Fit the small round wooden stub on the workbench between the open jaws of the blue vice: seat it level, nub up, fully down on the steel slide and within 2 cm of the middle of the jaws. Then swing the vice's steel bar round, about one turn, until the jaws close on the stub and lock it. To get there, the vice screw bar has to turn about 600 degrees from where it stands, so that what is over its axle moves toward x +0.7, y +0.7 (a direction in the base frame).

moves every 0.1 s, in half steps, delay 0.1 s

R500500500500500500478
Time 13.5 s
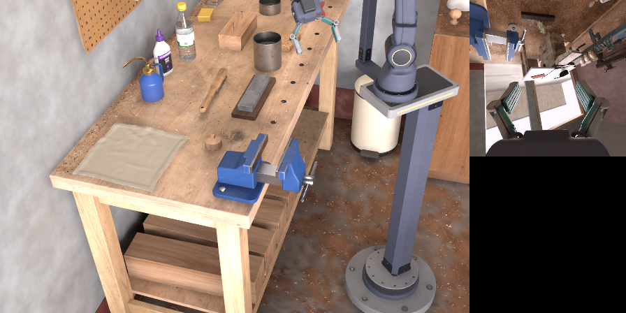C539 R544697601526568432596483520096e599635626

R491508500502496504500
R476520500507488510500
R459534501512478517500
R441550500516470526500
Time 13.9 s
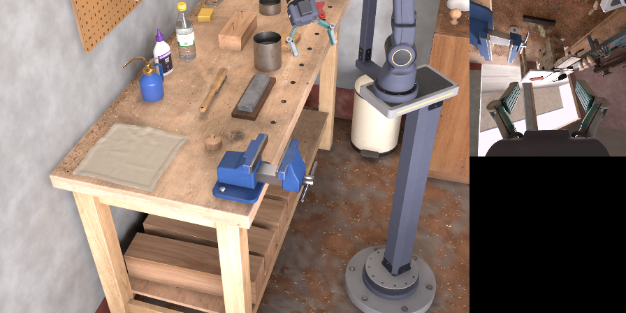C539 R541700601527572436596487526095e597636626

R426560501520466530500
R419564501522462534500
R418566502522460534500
R417568500522462534500
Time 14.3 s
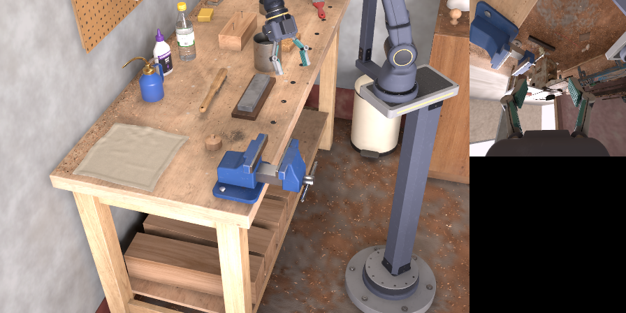C539 R525714601525586455586502550074e583638626

R415568501522464534500
R413568502519466531500
R412568500519466531500
R415568501521466532500
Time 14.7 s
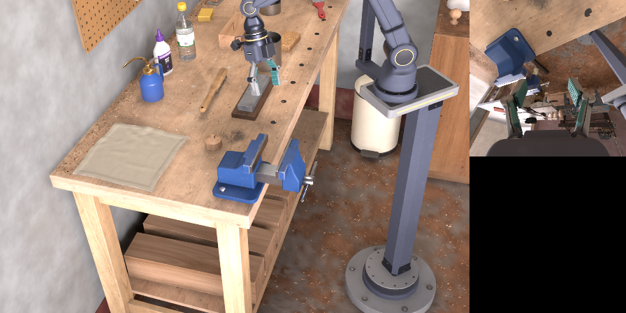C539 R506729601514596474568510573074e568644623

R415568501522464534500
R416568503522462534500
R422564502523460536500
R428560502521460537500
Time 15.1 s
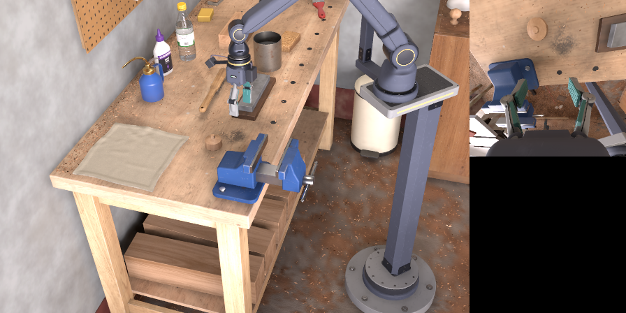C539 R487744602495600492541510591074e557652619

R439548501519464533500
R453538504517472527500
R469528503512478521500
R478518501508484514500
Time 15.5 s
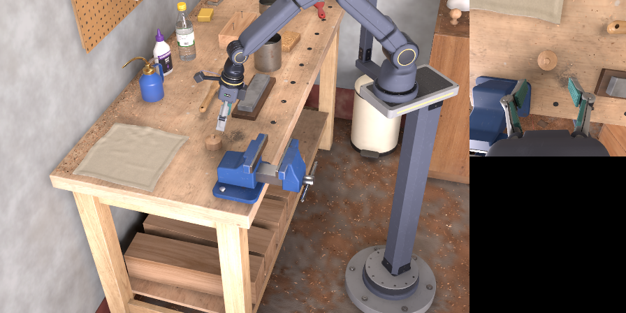C539 R475754602474597501516503599074e551657614

R487510499506490508500
R492506501503496507500
R496504502502498504500
R498502501
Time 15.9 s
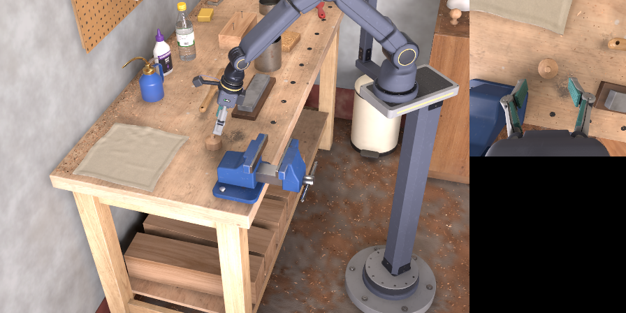C539 R473756602468595503509500600074e550658612

hold
hold
R500502500
R496514500
R490532502
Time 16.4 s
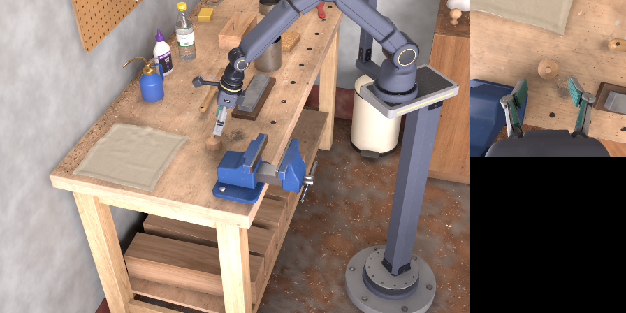C539 R472757602468595503509500600074e550659612

R482548504
R479558503
R481554502
R486540502
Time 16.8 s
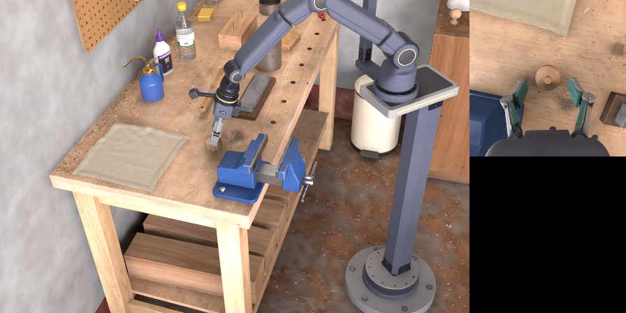C539 R469768602469595503509500600074e544665612

R489524500
R496514500
hold
hold
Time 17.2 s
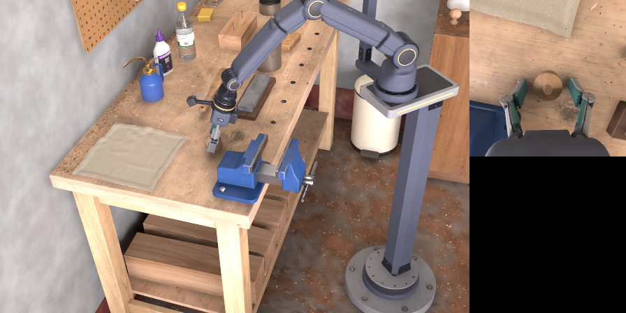C539 R467773603469595503509500600074e540670611

hold
R500500500500500500468
hold
hold
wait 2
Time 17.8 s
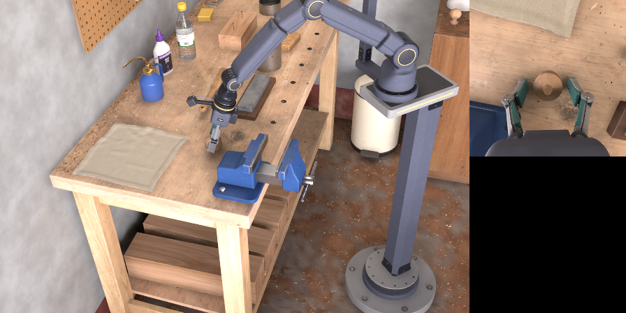C539 R467773603469595503509500600069e540670611

hold
hold
hold
hold
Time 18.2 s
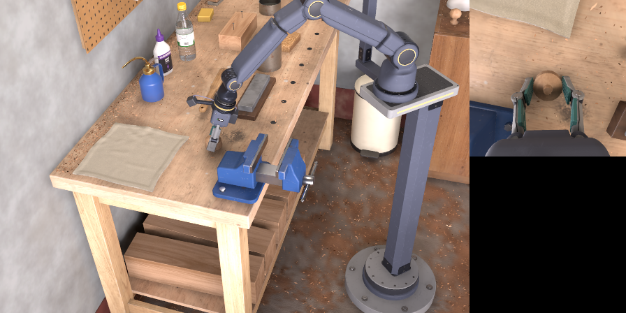C539 R467773603469595503509500600052e540670611

hold
R500490500
R501474497500502500500
R503450497500504500500
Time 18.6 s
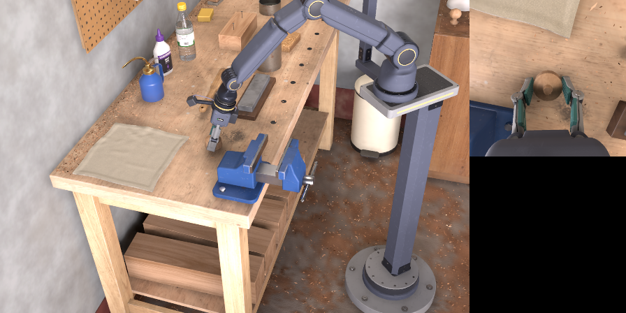C539 R467772603468595503509500600052e541670611

R506428495500506500500
R507410492500508500500
R508404490500508500500
R515404484500508500500
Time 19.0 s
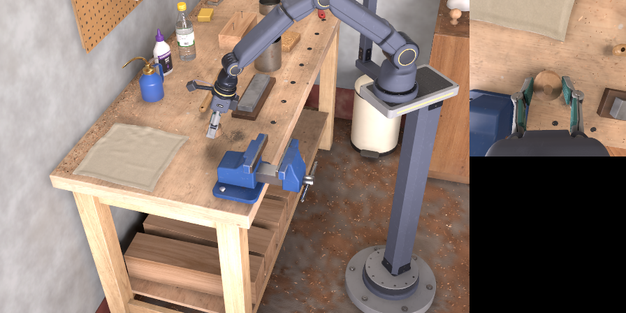C539 R468757601468595504513500599052e547662611

R526408471500508500500
R538424454500508500500
R552446441502508499500
R561466431502508499500
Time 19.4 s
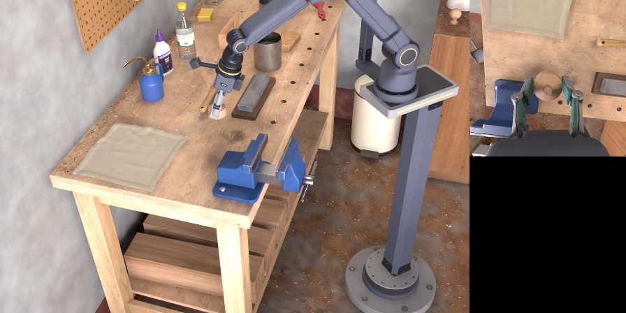C539 R474738595468595506519501598052e558653609

R566482424500508500500
R568494423499508498500e536486477
R568500423499508498500
R566504424500508500500
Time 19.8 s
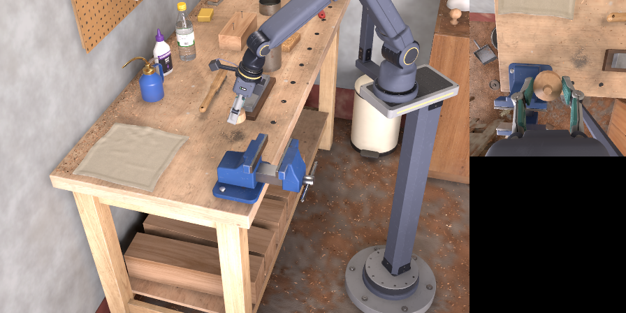C539 R488733579469595508525500597052e568648603

R565508425500506500500
R559510432499506498500
R549508443499506498500
R536508459
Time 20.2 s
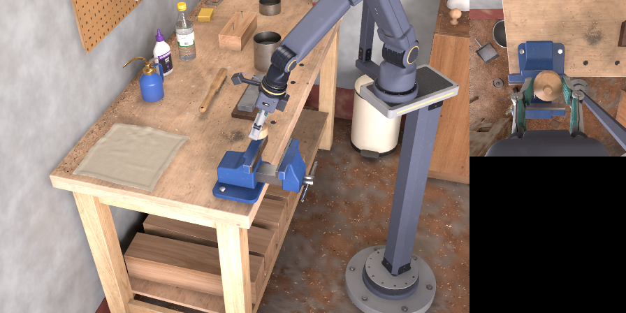C539 R502734562469595510530500595052e574647596

R526506471500502500500
R518504481
R510502489
R504500494
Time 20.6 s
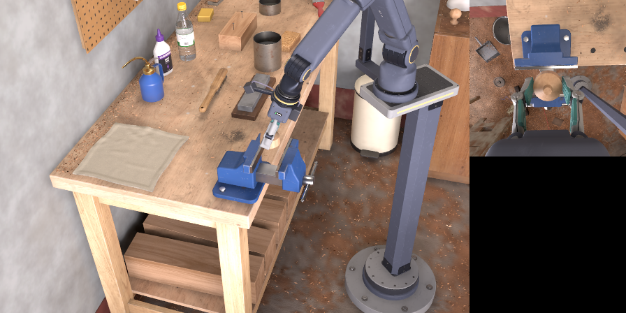C539 R508735555469595511533500595052e576648593

R501500497
hold
hold
R501516497
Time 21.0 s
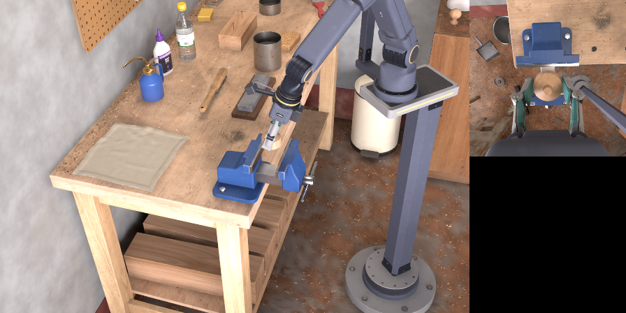C539 R509735555470595511532500595052e576648592

R503534497499500498500
R501546497
R500550500
R500552500
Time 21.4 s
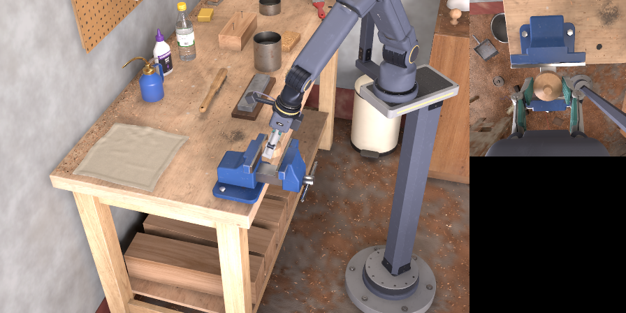C539 R509743554471595510533500595052e574650590

R500552500
R500546500
R500538500
R500526500
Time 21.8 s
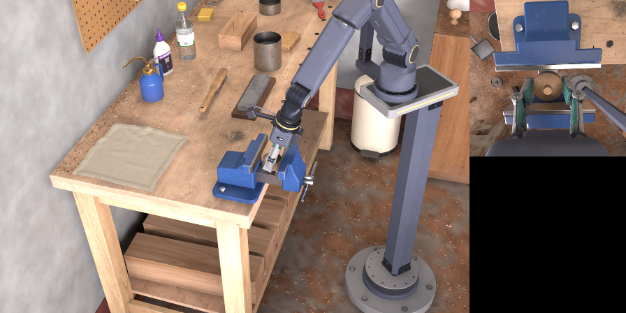C539 R509754554470595510533500595052e571654586

R500518500
R500508500
hold
hold
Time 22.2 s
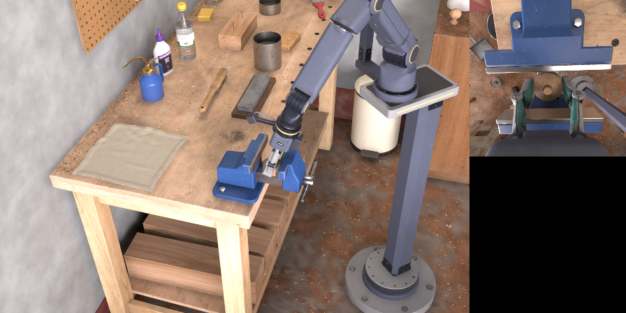C539 R509757554470595510532500595052e570655584

R500500500500500500513
hold
hold
hold
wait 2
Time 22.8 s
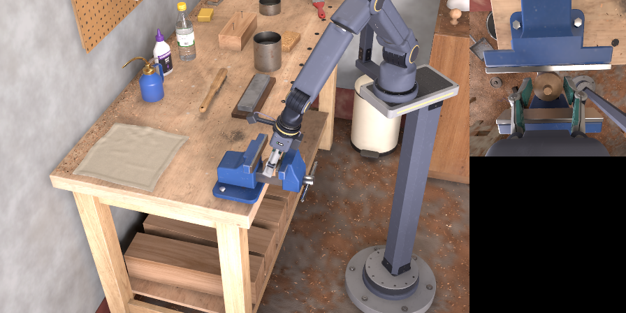C539 R509757554470595510532500595062e570655584

R502492499
R502478499
R502456499
R502436499
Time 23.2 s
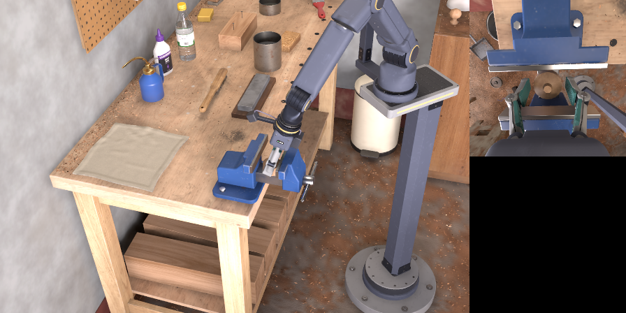C539 R509755554470595510532500595065e571654585

R502430499
R502434499
R502452499
R500478500
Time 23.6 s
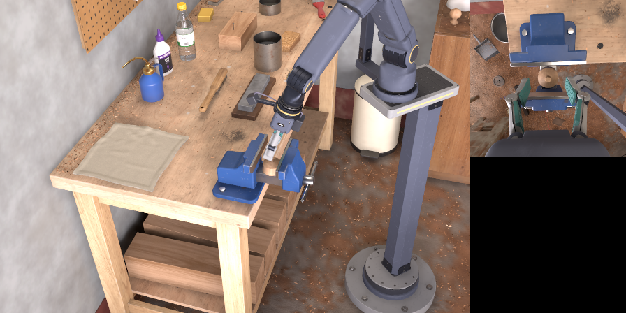C539 R510741554470595510532500595065e575649591

hold
hold
hold
hold
R516500491506498508460
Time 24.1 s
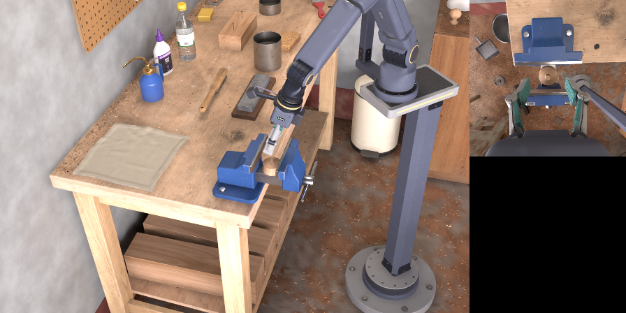C539 R510738554470595510532500595065e576648591

R531500481510496517460
R546500475514492522460
R551500472519490527500
R554498469520492528460
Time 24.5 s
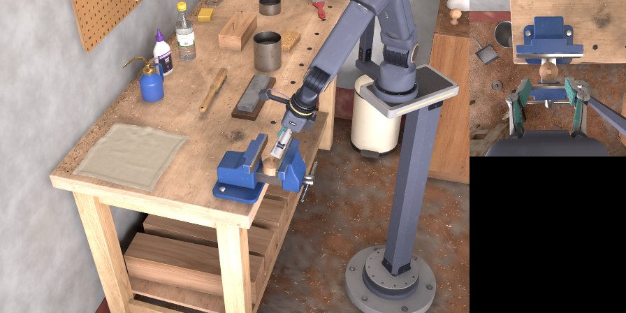C539 R516738550460590515529497596061e582648588

R554500469521492528460
R550504471521490528460e540516462
R545508473520490528464e529520463
R537516475520492528500e520526458
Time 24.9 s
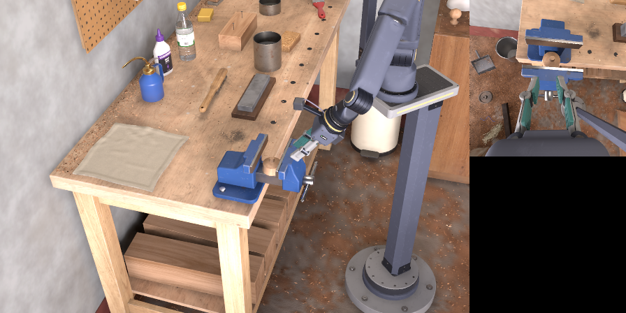C539 R527738544440576525524488596027e593650580

R527522477520492528500e515534451
R515530480519490527500e510542449
R508538483519490527500e505550447
R499544487519490527500e498558446
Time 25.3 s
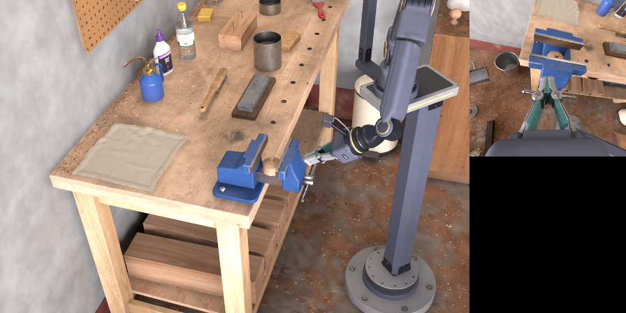C539 R534743539424557530521478595000e597657570

R491546491518492525500e494562448
R489542494514494520500e487556457
R489532496511494515500e483544473
R495518498506496508500e487524486
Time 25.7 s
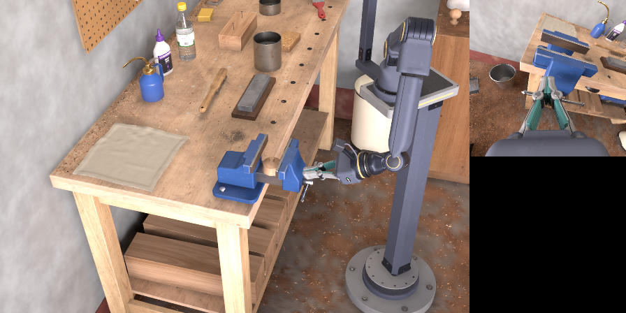C539 R532752536413538532521470593000e595670559

hold
hold
hold
R492520488e479518492
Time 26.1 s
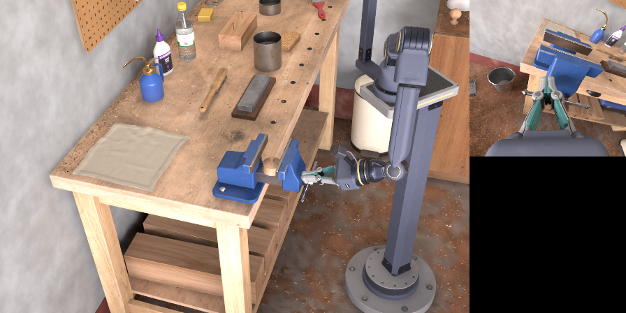C539 R532755536411534531520468593000e594673557

R486544478e468542482
R486570480
R493588490
R507596516
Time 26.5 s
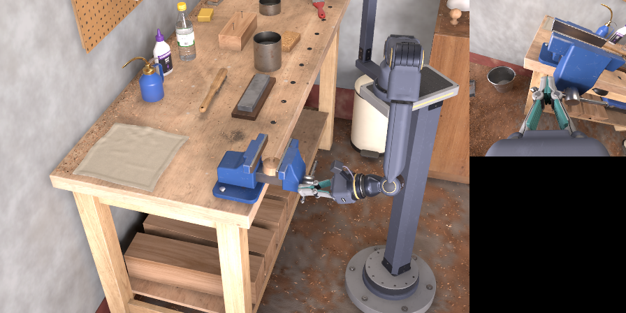C539 R529765533411533532521468592000e589681554

R520584548
R531556578
R535518596500500496500
R534480599
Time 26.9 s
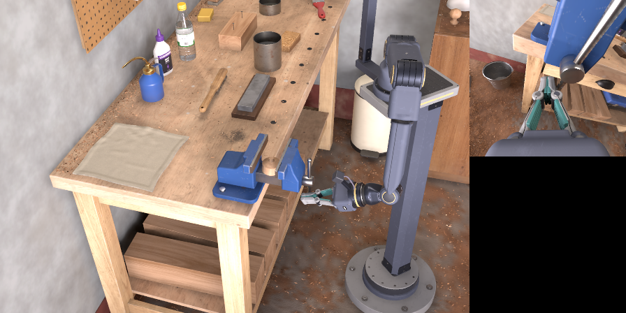C539 R533779544411534530520468593000e590690549

R529452592
R516422570
R502404523
R487406482e495430546
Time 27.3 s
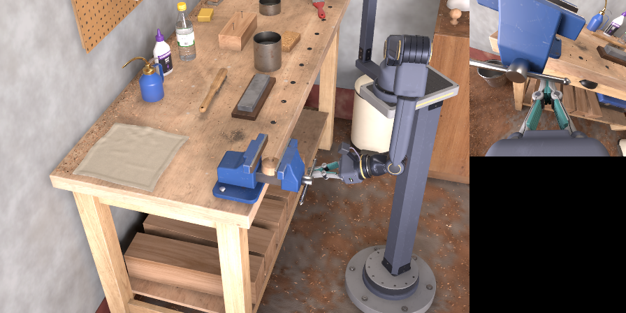C539 R538767558411535530519468593000e594677555

R474422444
R464450415
R461482404
R466524410
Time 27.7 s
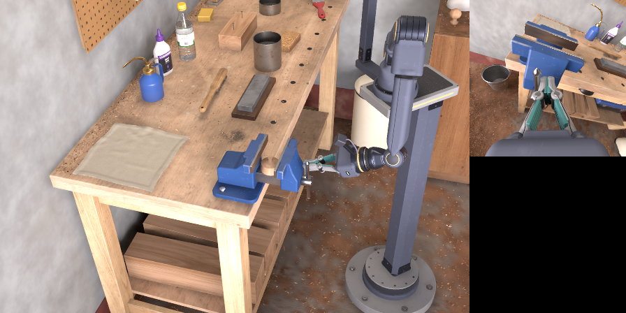C539 R533755546412535532520467592000e592668561

R471558417
R485588448
R499600487
R514590531
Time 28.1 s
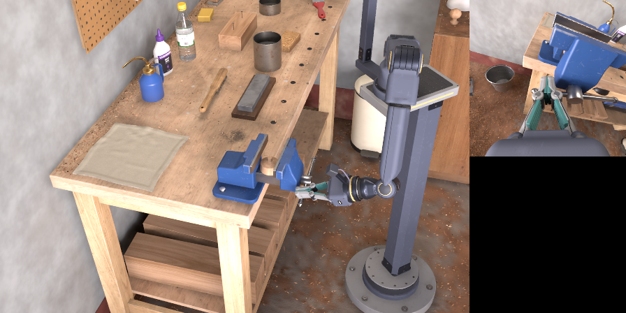C539 R527768533412534532521467592000e589683553

R528570566
R535536592e509494500
R537504602
R531466593
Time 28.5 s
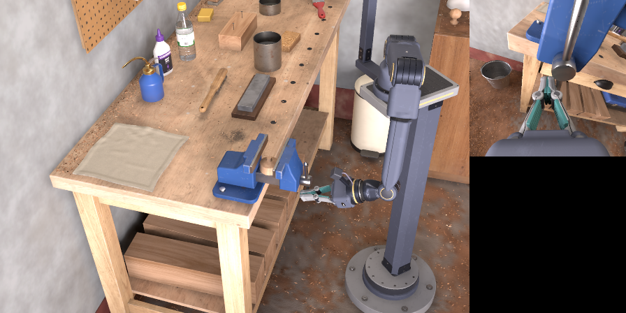C539 R533779547411534530519468593000e590689550

R523434584
R507408545
R496400500
R482414460
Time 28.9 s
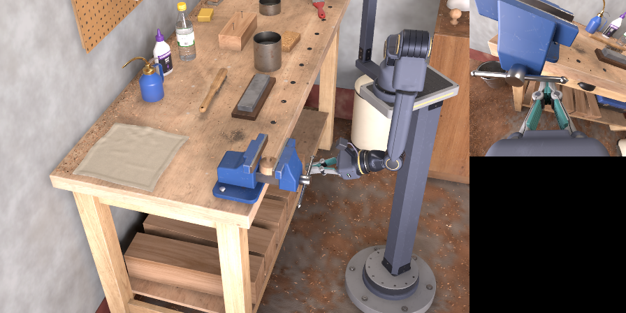C539 R537765559412536530519468593000e593674557

R467436427
R462472407
R462506403
R469544417
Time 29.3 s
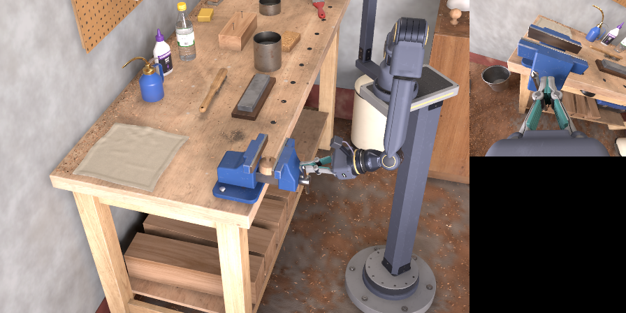C539 R530755544412535533521467592000e592668561

R479578430
R494598472
R506602508e493572470
R521578547e500538485
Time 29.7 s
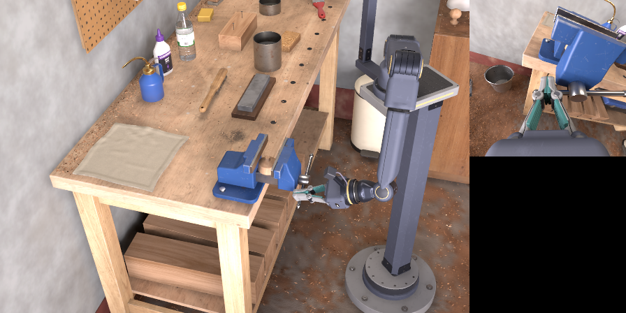C539 R526770535411533533522467592000e589685552

R533552582
R538516599
R537488602
R526450587
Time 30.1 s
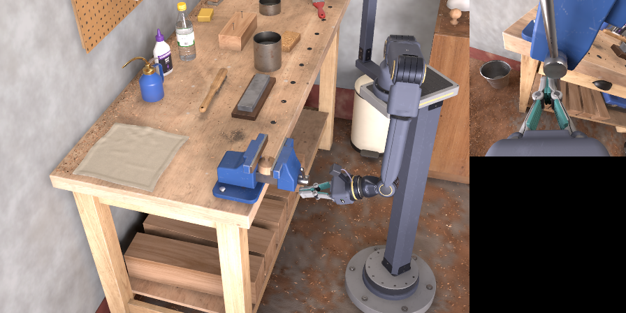C539 R532778550411535529518468593000e591688550

R516418563
R499404518
R486406480
R474424442
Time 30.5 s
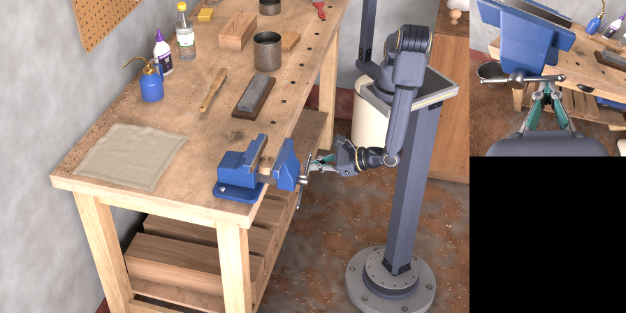C539 R535762558412536530518467593000e593672558

R464452415
R462492403
R466528406
R473566420
